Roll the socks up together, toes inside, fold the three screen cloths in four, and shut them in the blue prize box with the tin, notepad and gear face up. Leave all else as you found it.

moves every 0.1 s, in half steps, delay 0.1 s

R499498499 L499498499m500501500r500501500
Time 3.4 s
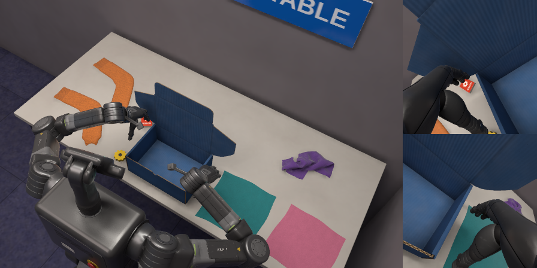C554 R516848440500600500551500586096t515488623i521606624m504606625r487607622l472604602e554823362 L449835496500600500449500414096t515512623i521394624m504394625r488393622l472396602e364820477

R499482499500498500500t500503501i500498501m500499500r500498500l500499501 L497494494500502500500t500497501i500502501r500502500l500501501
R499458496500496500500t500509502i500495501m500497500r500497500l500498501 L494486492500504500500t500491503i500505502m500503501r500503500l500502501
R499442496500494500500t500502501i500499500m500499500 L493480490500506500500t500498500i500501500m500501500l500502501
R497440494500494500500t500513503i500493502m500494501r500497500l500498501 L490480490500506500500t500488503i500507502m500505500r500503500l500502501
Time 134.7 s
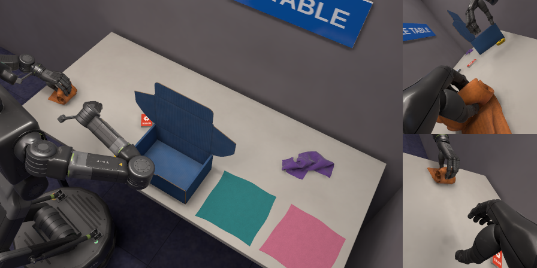C554 R396844512498599514482486597070t515504625i521589626m504589625r487590622l472591609e458810427 L349869570549585480422553532018t515471625i521438626m504438625r487443622l473442609e244811560

L496496501503498506500t500502500i500495500m500495500r500491500
L494496503503498506500t500503500i500495500m500495500r500492500l500492500
L494494503503500508500t500503500i500497500m500497500
L494494503503500508500t500504500i500496500m500496500r500496500l501495500
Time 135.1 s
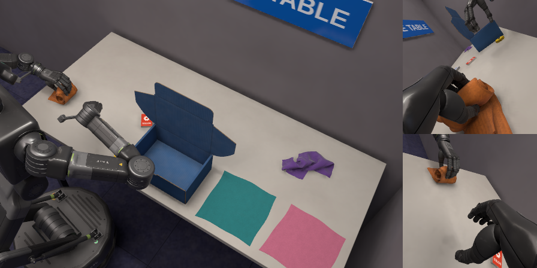C554 R396844512498599514482486597070t515504625i521589626m504589625r487590622l472591609e458810427 L348868571546587482419549532027t515474625i521432626m504432626r487432622l472431609e244808561

L494496503503498506500
L492496503503498506500t500503500i500497500m500497500r500496500l500496500
L490496504504500507500t500503500i500497500m500497500r500496500
L490494504503500508500t500504500i500496500m500496500r500496500l500496500
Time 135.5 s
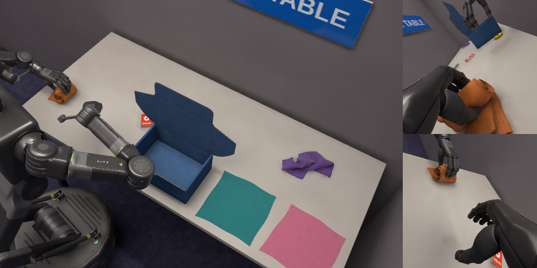C554 R396844512498599514482486597070t515504625i521589626m504589625r487590622l472591609e458810427 L346868572541590484417544533035t515478625i521428626m504428626r487428622l473426609e243804561

L490494504501500507500r500497500
L489494506503500506500t500504500i500497500m500497500r500497500l500496500
L489496506503500506500i500497500m500496500r500496500l500495500
L489496506503500508500t500504500i500496500r500496500
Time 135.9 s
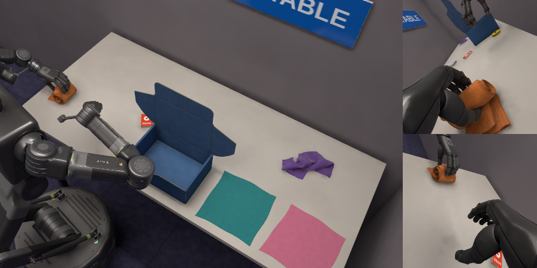C554 R396844512498599514482486597070t515504625i521589626m504589625r487590622l472591609e458810427 L343867573537592486415540534043t515482625i521424626m504424626r487424622l472422609e243800562

L487496504503500508500m500496500r500496500l500495500
L486496506503500506500t500504500i500497500r500497500
L486496506503500506500i500497500m500497500r500497500l500495500
L487496507503500508500t501505500i500496500m500496500r501496500l500497500
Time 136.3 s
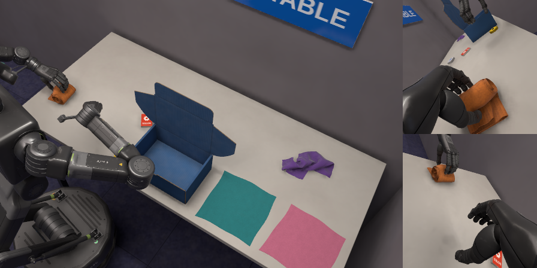C554 R396844512498599514482486597070t515504625i521589626m504589625r487590622l472591609e458810427 L340867575533594487413535534052t514486625i521420626m504419626r487419622l472416609e243796562

L487496507503500508500m500496500l501497500
L486498506503500508500t500505500i500496500m500496500r500496500l500498500
L486498506504500510500t500504500i500499500r500498500l500498500
L486498506504500510500t500505500i500495500m500496500r500495500l500497499
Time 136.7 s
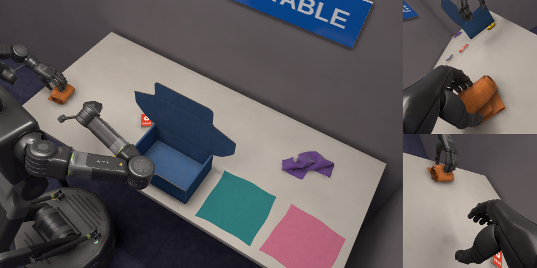C554 R396844512498599514482486597070t515504625i521589626m504589625r487590622l472591609e458810427 L337867576527596489411529535061t515491625i521415626m504415626r488414622l472411609e243792563

L484498507503500508500i500498500m500498500r500499500
L484498507503500508500t500505500i500494500m500495500r500494500l500496498
L484498507503500508500t500503500i500497500m500498500r500498500l500497499
L483498506504500510500t500506500i500493500m500494500r500493500l500494498
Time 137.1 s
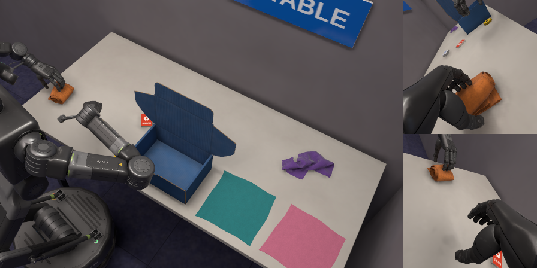C554 R396844512498599514482486597070t515504625i521589626m504589625r487590622l472591609e458810427 L333867578521597492409523535071t515496625i521410626m504410626r488410622l473410609e243788563

L483498506504500510500m500495500l499494498
L487498504
hold
L500498500
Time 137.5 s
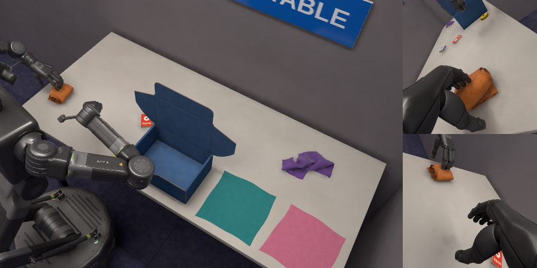C554 R396844512498599514482486597070t515504625i521589626m504589625r487590622l472591609e458810427 L330867579516598494408517536082t515501625i521405626m504405626r488405622l472404607e243785563

hold
L501498499501500501500
L501498499
hold
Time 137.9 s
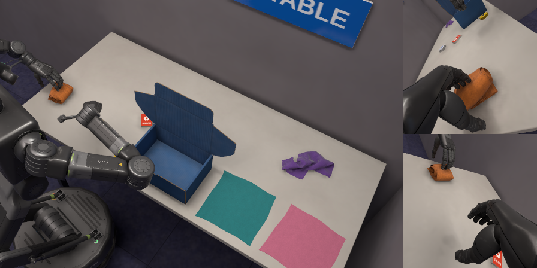C554 R396844512498599514482486597070t515504625i521589626m504589625r487590622l472591609e458810427 L330867580516599494408517536082t515502625i521405626m504405626r488404622l472404606e243785563

hold
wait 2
L501482499t500503500i500497500m500497500r500497499l500498499
L501466499t500504500i500496500m500496500r500496499l500497498
L501462499t500504500i500496500m500495500r500495500l500496498
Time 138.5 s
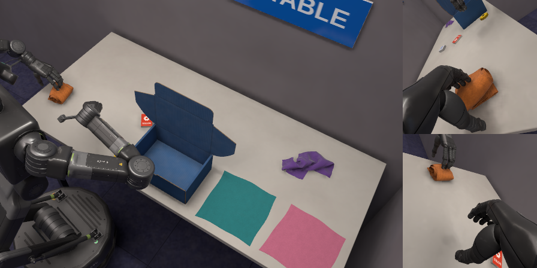C554 R396844512498599514482486597070t515504625i521589626m504589625r487590622l472591609e458810427 L330863580516599494408517536088t515504625i521402626m504402626r488402621l472402606e243781563

L503470497t500503500i500497500
L507476496503500508500l500499500
L511482494506498517500t500501500m500499500r500499500l500499500
L518486490507498521500e514488511
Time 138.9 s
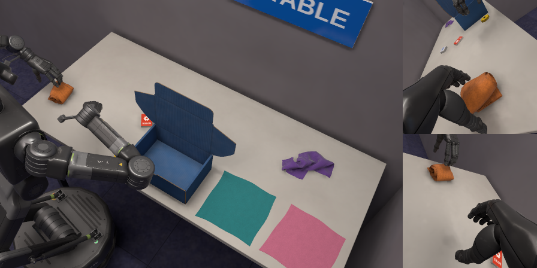C554 R396844512498599514482486597070t515504625i521589626m504589625r487590622l472591609e458810427 L331859579510599496407511536094t515507624i521399626m504399626r487398622l472399604e244777563

L524488487509498523500t500501500i500499500m500498500r500499500
L530488484509498523500r500499500
L535490482509496523500t500502500r500498500l500498499
L542492477509496523500r500499500
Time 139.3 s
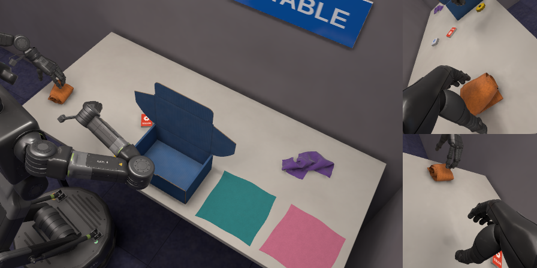C554 R396844512498599514482486597070t515504625i521589626m504589625r487590622l472591609e458810427 L335857577494600502406493534096t515509624i521399626m504397626r487397622l472400605e252770568

L542496475509498520500
L528498483506500511500i500498499
L511498492
hold
